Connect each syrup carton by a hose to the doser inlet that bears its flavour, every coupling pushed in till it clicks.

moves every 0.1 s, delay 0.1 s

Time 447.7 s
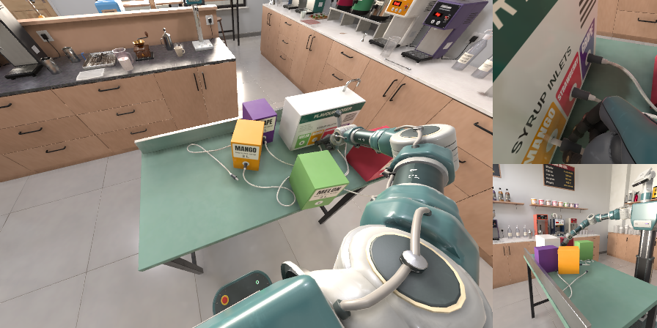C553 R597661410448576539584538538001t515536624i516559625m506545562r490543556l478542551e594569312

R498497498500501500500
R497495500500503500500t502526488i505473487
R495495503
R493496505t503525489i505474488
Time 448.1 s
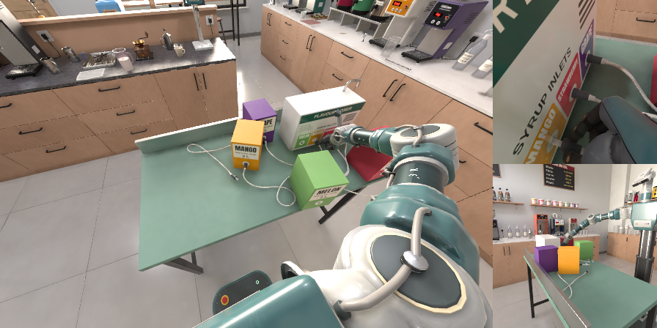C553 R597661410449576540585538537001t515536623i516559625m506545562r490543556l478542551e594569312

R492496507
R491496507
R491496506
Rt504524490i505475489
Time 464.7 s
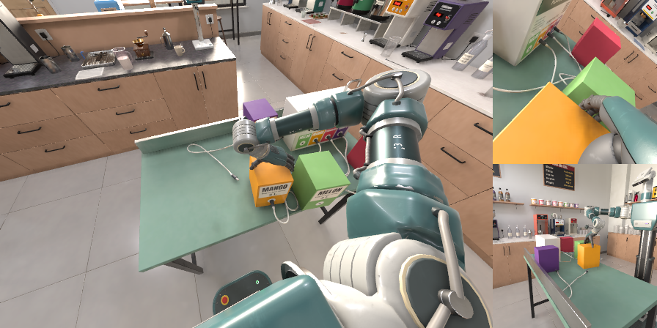C553 R524628344500600501597500526096t528474616i523614619m505613621r488612618l472608600e573549327

R503499486500498500500t492545510i498474507m500488502
R503502491t491545510i498472507m500487502r500496502
R502504493t490546510i498471507
R502505494t491547510i498472507
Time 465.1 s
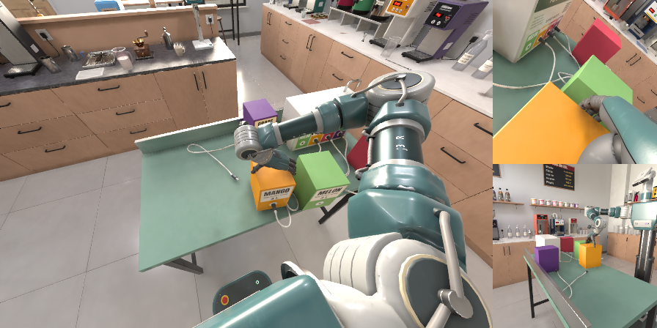C553 R525629341500600501596500529096t530475617i523615619m505613621r488612618l472608600e575550326

R502505494t496524508i499487504m500494501r500498501
Rt499500500i499500500m499500500r500500499
Rt500499499i500501499m500501499r500501499l500501499
Rt500498499i499501499m499502499r500502498l500502498
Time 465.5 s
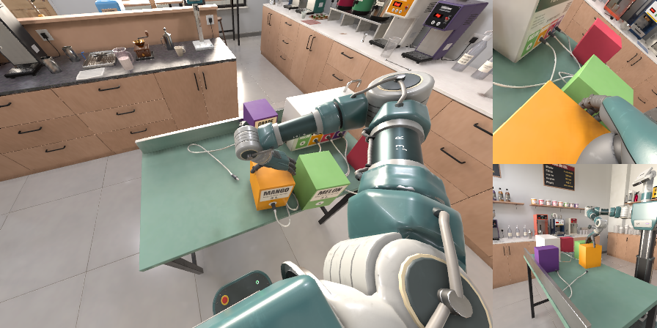C553 R525629341500600501596500529096t534474615i524617618m505614620r488613618l472608600e575550327

Rt497498499i499501499m500502498r500503498l500503498
Rt493498499i499503498m500504498r500504497l500504497
Rt488494495i499509493m500510493r500510493l499511490
Rt480491489i499512490m500513489r500510493l498512489
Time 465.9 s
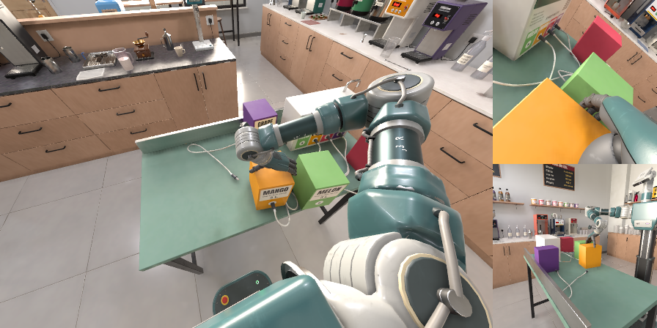C553 R525630341499600501596500528096t536470613i523619616m505617618r488616615l472612597e575551327

Rt478494490i499509492m499511491r500511492l498511490
R500500499500500499500t483498493r500508494l499506493
R499500499t489499496
hold
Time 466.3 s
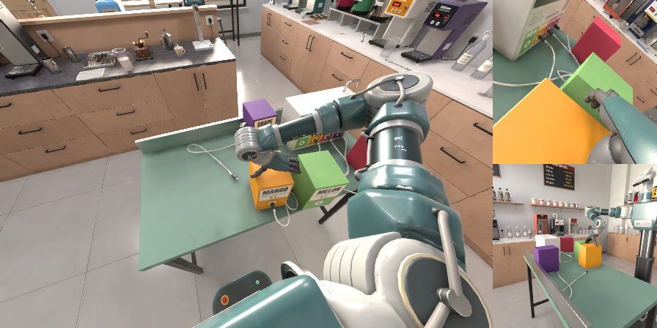C553 R525630341500600500596500528096t510465606i522630607m504630608r488629606l470623586e574551327

Rt499498496
Rt502497497
Rt505497497
Rt506497498
Rt507497498
Rt507498498
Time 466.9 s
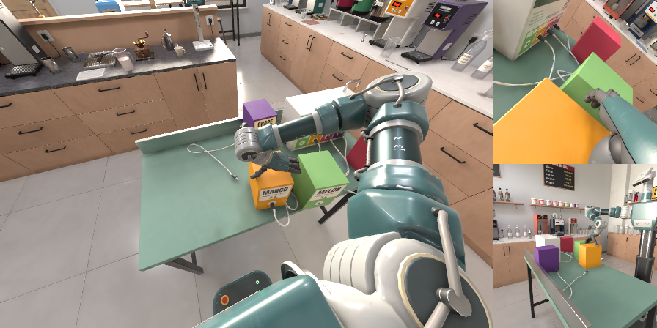C553 R525630340500600500596500528096t510464605i522630607m504630608r488630605l470623586e574551328

Rt506498499
R500500499
Rt503499499
R500500499
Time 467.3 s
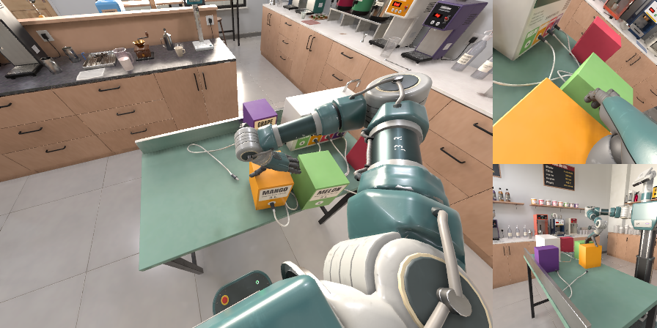C553 R525630341500600500596500529096t516463605i522630607m504630608r488630605l470623586e574551328

Rt501500500
hold
R500498499
R500492499t500500501e501494499
R500484499500500500500
R499474498t498501501
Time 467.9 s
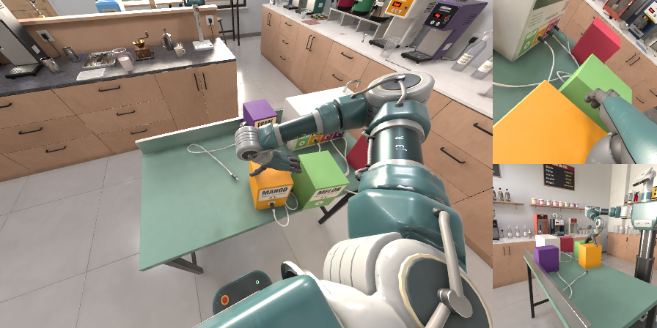C553 R525629341501600500596499528096t517463605i522630607m504630608r488630605l470623585e574551327

R499468498
R499471499
R499480499e503486496
R499490498
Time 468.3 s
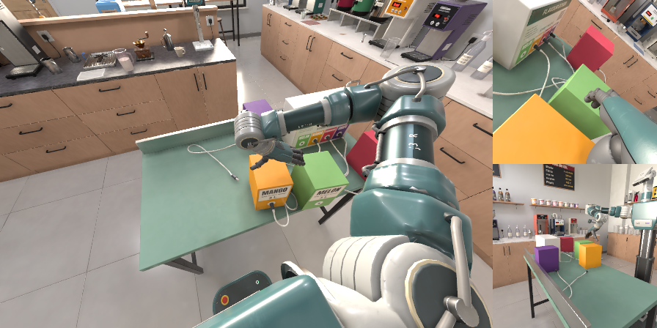C553 R525618341500600500596500528096t515463606i522630607m504630608r488630605l470624585e577546326

hold
hold
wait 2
Rt500503503i498497504m500491504r500498501
Rt503509509i496489510m500461507r499476509l500492508
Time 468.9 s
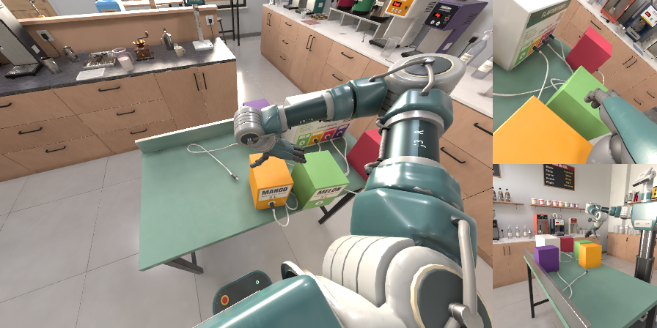C553 R525615341500600500596500528096t515463606i521630607m504630608r488630605l470624585e577542325

Rt501517514i495481514m501427489r500430500l504456520
Rt500520514i496479513m502428470r502418474l508424502
Rt501516509m502454463r503438456l508426468
Rt499509504r502475464l504458455
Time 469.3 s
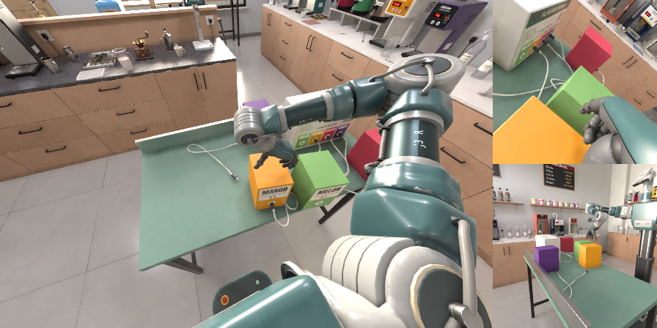C553 R525615341500600500596500528085t516482621i516611622m505553593r488553596l476563601e577542325

Ri499497501m501496490r501494484l502490469
Rm500498495r501499494l501499492
R499499499t499504501i499497501r501500495l501500497
R496499500501504500500t500509502i500492502r500500496
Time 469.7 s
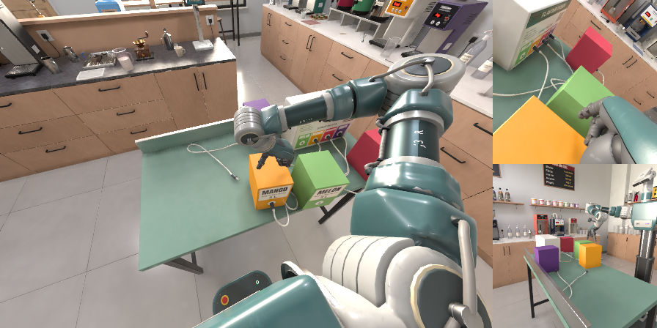C553 R525615341500600500596500528073t515487623i515606624m506544576r490540569l479538562e577542325

R492499501501509500500t500511501i500486501l500501498
R487499502501516500500t500513501i500488501e481491508
R483499504501522500500t500511500i500489500e474490510
R479499506502526500500t500511500i500489500e474493510
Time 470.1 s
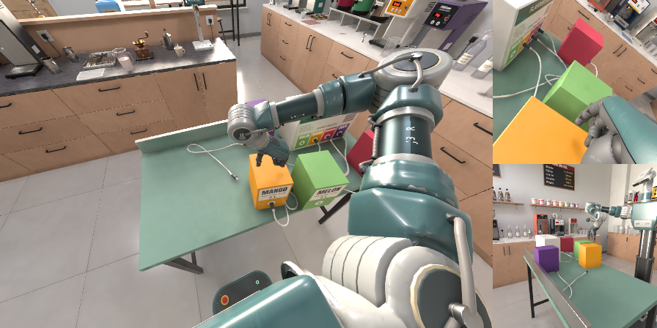C553 R521615342500600501599500512052t515501625i515591625m506544575r490540566l478539560e572541327

R478499506502528500500t500511500i500489500
R479499506502528500500t500511500i500489500e476499508
R479499505502528499500t500510500i500488500e474494507
R478499505502528499500t500509500i500488500e475495506
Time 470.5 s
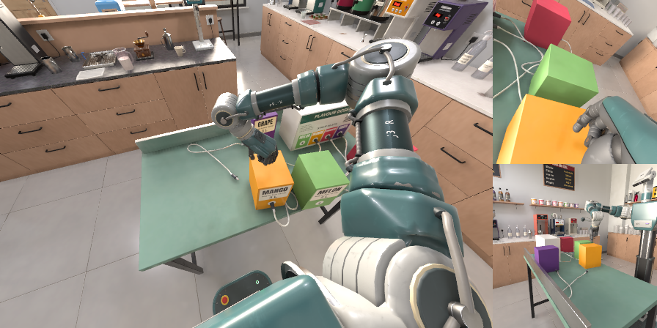C553 R513615345501600504596500473032t515514625i515578626m506544575r490540566l478539560e561539331

R477498506502528499500t500509500i500494500
R478499506502528499500t500505500i500497500
R479500506502528499500t501512497i502484496m500500498r500500499l501500499
R480501505502528499500t500501500i500497500m501500500r501500500l501500500
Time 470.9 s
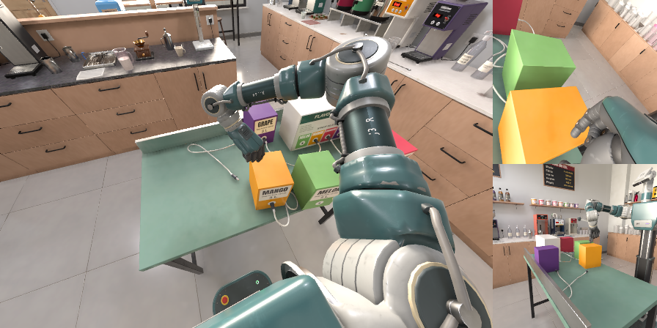C553 R504615348505600505577499437019t515523625i515570626m506543575r490540566l478539560e551539334

R482503504502528499500t500506499i500494499r500500499
R484506502502528498500t501520494i502484494m500500498r500500498l500500498
R487509501502528498500t499500500i499504500m499500500r499500500l499500500
R488511500502528498500i499508502r500500501l500500501
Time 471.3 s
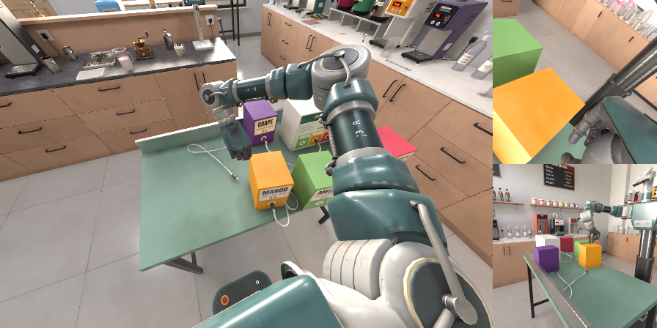C553 R497617350510599505546500411000t516537622i517554622m506543573r490540565l479539559e546542335

R489511500501528498500m500500502l500500501
R489511500501528498500
R489513501501528498500
R489518504501528498500
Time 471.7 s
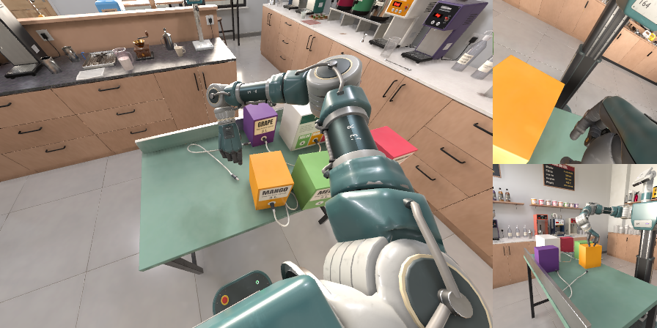C553 R493622351514599502506501400013t515527624i515567626m506544575r490540566l478539560e545547335

R489524507501529499500
R489533511502529499500
R490540514502528499500
R490545517502527499500
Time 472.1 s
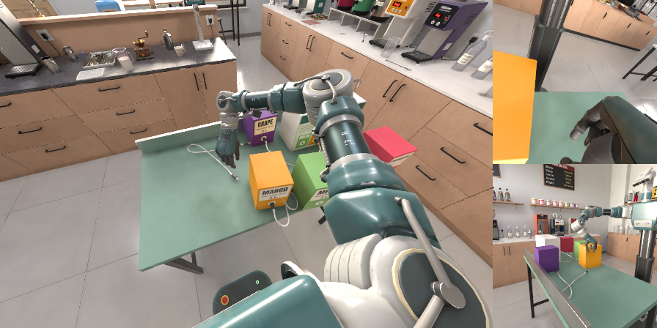C553 R488633355516599497465502406014t515526624i515567626m506544575r490540566l478539559e545554336

R490546517502527500500
R491544514502523500500
R493539510502518500500
R496529506501511500500
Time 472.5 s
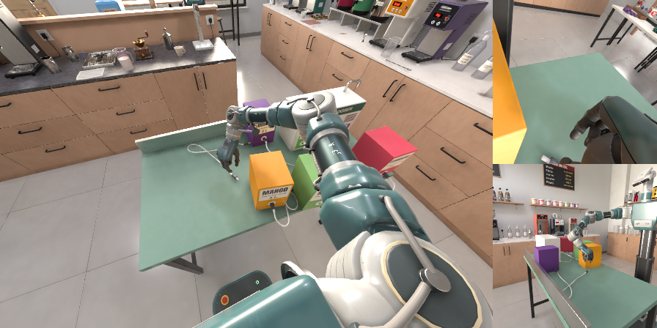C553 R485652362515599492435504424014t515526624i515567626m506544575r490540566l478539559e542566335

R498519502501505500500
R499509499
hold
hold
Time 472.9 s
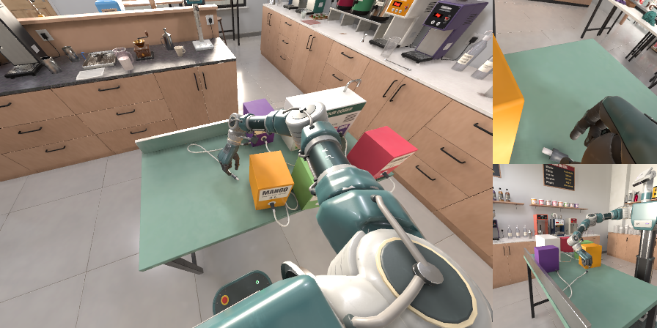C553 R484659363515599492430505429014t515526624i515567626m506544575r490540566l478539559e540572335

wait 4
R500498498
hold
hold
R499501499i500499500
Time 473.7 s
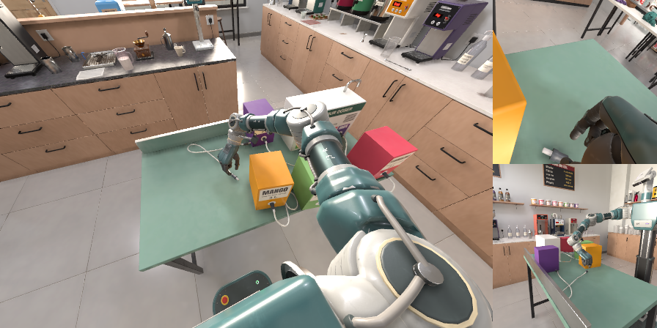C553 R484659363515599492430505429014t515526624i515567626m506544575r490540566l478539559e540571335

R498507501500500499500t501502500i500497499
R496515502499499499500t501510498i501489497m500500498r500500498l501500499
R495522503498498498500t500502500i500497499m500500499r499500500l501500500
R495525503t501508498i501491498m500500498r500500498l500500499
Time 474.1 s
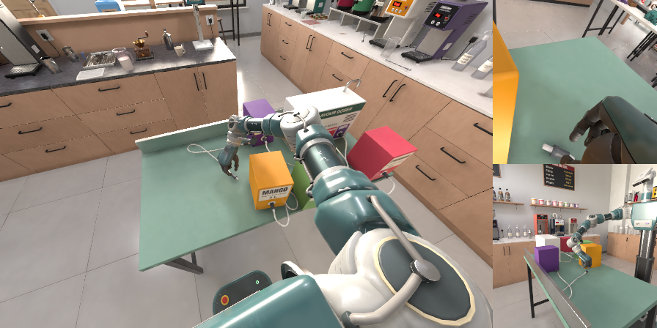C553 R483663364516598491430505428006t515531623i516561624m506543574r490540565l479539559e536574334

R497522501t500496501i499506501m500500501r500500501l500500501
R500516499i499505501
R501510498i499507502
R501506498
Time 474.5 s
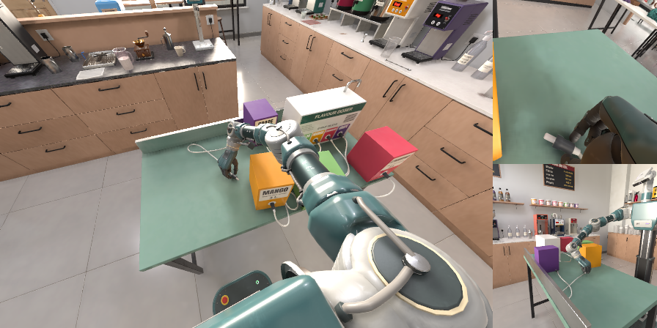C553 R483671365517598490431505428008t515529624i516562624m506544574r490540566l479539560e527583331

R501505498i499504502
Ri499506502
hold
Ri499508502
Rt500502500i499504501
R501504498t500504499i500499500l500500499
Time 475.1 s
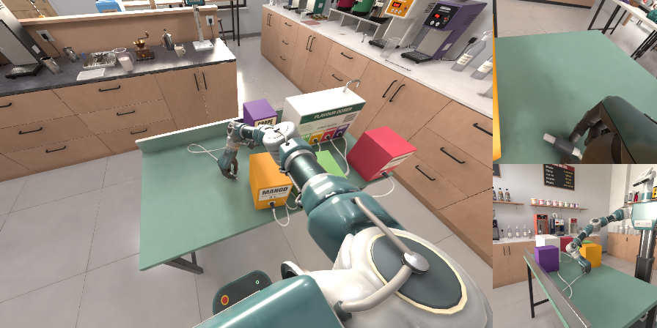C553 R482671366516598490431504428009t515528624i516562625m506544574r490540566l479539560e526584331

R501503498t500509498i500494498m500500497r500500497l500500498
Rt501513497i501490497l501500497
Rt501513496i502488496m500500497r500500497
Rt501511497m500500497r500500497l501501497
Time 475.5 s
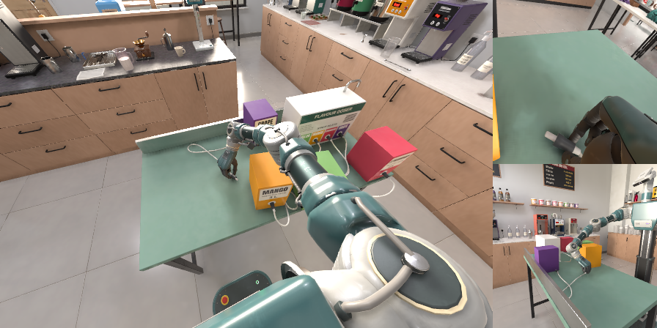C553 R482671366516598490431504428003t516534623i516559624m506544572r490540564l479539558e526584331

Rm500500497r500500497
Rm500500497r500500497l500500498
Rm500500497r500500497l500500498
hold
Ri501489497m500500497r500501497l500501498
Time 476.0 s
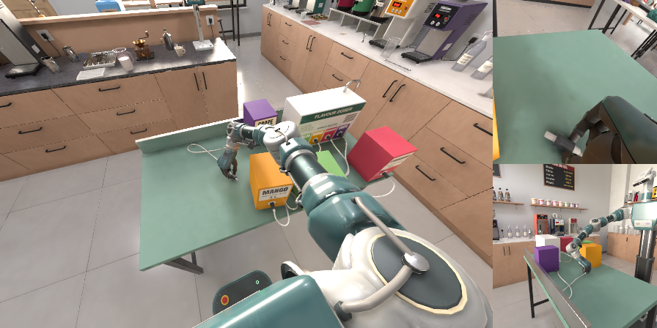C553 R482671366517598491431505428002t516534623i516559624m507544568r490540560l479540554e526584331

R502502498500499499500
R502501497500495499500i501490497m500500497l500501498
R501500495501490499500t501510497r500501499
R502500492501483500500m500501498l500501499
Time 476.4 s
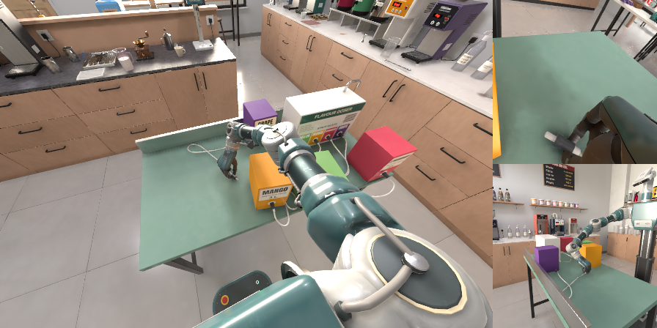C553 R482671365517598491434505425002t516534623i516558624m507544565r490541557l478541552e525584331

R503500490501477500500t501510497i502492497r499501499l500501499
R504500489501475500500m500501499r499501499
R504499489500474500500
R505499489500474500500
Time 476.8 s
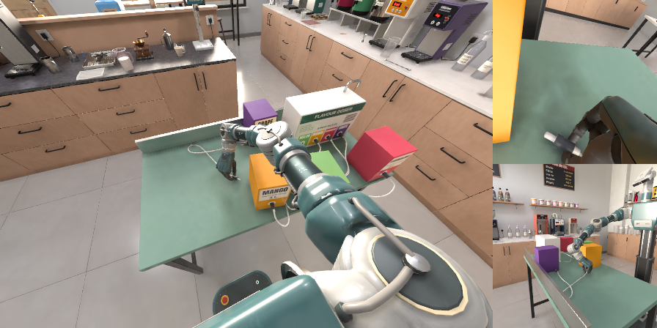C553 R483671362518598498461505408003t516533623i517558624m507545563r490542556l478542551e521583330

R504499489500474500500
R504499490501475499500t500505498i500496499r500501500
R503499491501475498500t500502499i499499500
R502499493500476497500m500500502r500500501l501499501
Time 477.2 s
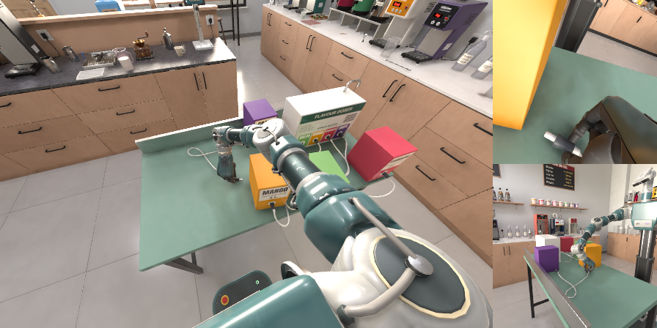C553 R485671359519598505496506400004t516533623i517559624m507545563r490542556l478542551e519581330

R502499493500476496500m500499502r500500502l501499502
R502499493501475495500m500499502e490500498
R502499494502475495500e495501498
R502500495503476495500
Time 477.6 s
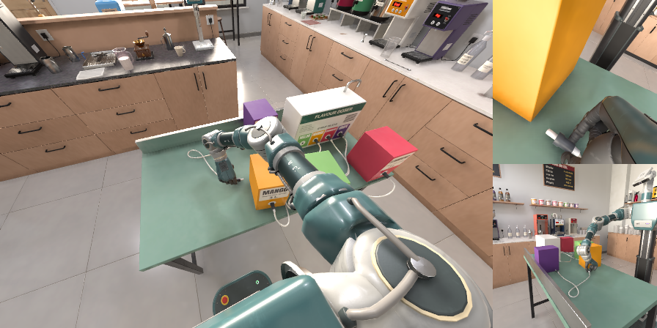C553 R486671358521597513532506405004t516533623i516560624m507544565r490543558l479541553e516580330

R502500496503477494500e494500498
R501500498505478492500m500500501r500499501e492502497
R501500499506479492500t498503500
R501500499506483493500i500497499e495502498
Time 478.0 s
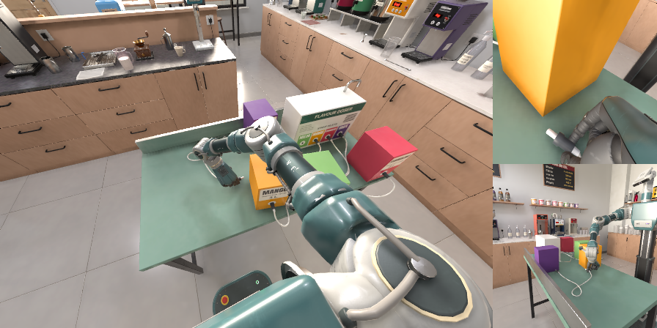C553 R487671357524594526561506421004t517533623i516560624m507544565r490542559l479541553e514579330

R502500500505488495500
R501500499503494497500e499506498
Rt499504499
hold
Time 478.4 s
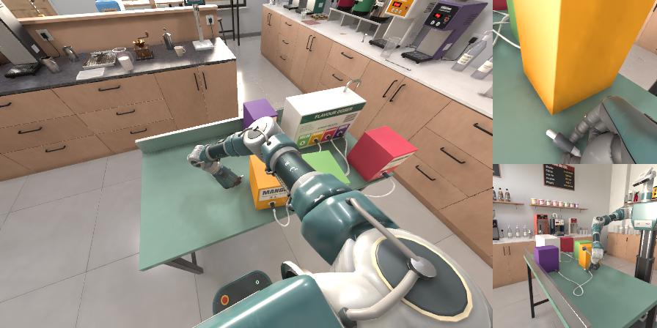C553 R488671358525590535573506432004t516532624i516560624m507544565r490542559l479541553e513580329

hold
R500500499t499503499
R500501499501500499500t500501500i500499500
R500501499504503496500t500499500i500501500
R500501500507506493500t500498500i500502500
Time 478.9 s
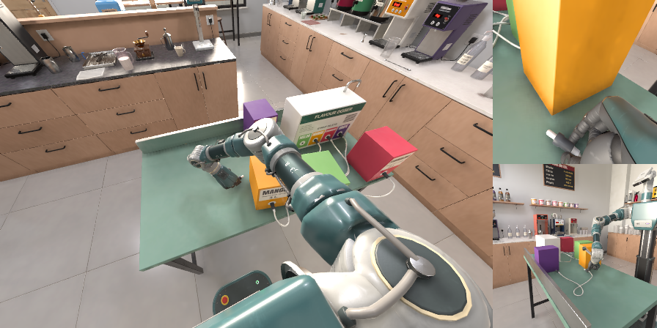C553 R488671358526590535573506431004t516532624i516560624m507544565r490542559l479541553e513580329

R500501500509507491500t500498500i500503500
R501501500508506491500
R501500499505504494500
Rt499500500
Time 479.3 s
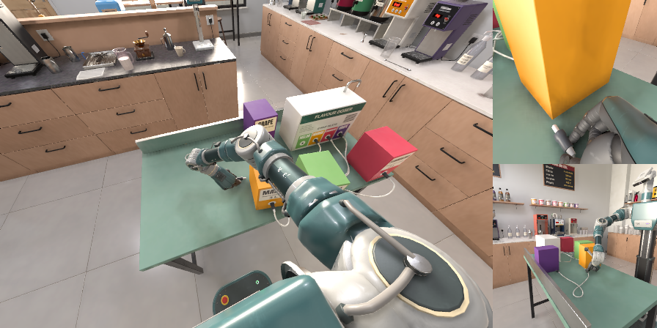C553 R488671359539582541567505426008t516530624i516561624m507544566r490542559l479541553e507584326

R501500498501500499500
R500500498
Ri499501500
Rt499500499
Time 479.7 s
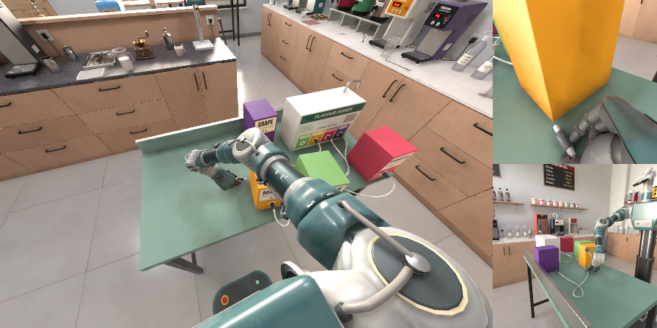C553 R489671359542581542566505425009t516529624i516562624m507544566r490542559l479541553e506585325

R500500499
R502500499500501500500 B500500502
R505500499i500502501 B500500505
R509500500500502500500 B500500509
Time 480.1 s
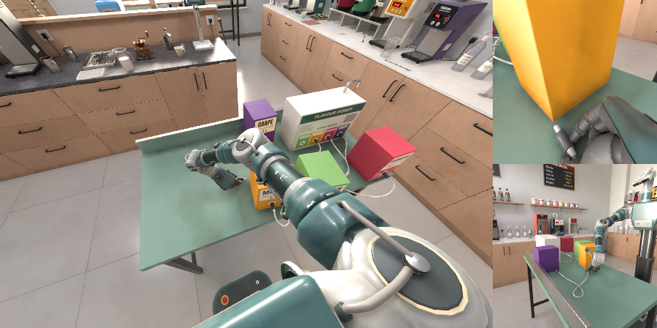C553 R489671359542581542566505425009t516529624i516562624m507544566r490542559l479541553e506585325

R512500500500503500500t500502500m499500508r500499507l500498506 B500500513
R516500501500504500500t500507499i500497500m499500506r500499505l500499505 B500500516
R518500501500504500500t500511498i501493498m500500501r500500501l500500501 B500500519
R520500500501504500500t500508498i501494498l501501498 B500500521
